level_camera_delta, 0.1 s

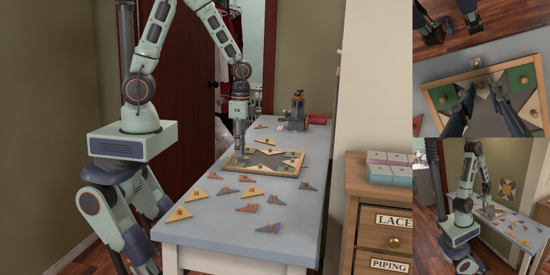R 117 424 1365, 0 100 0, 32 0 95, 28. Base. Camera 461, 0 27 96, 100 0 0

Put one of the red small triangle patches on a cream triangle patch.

R499486500
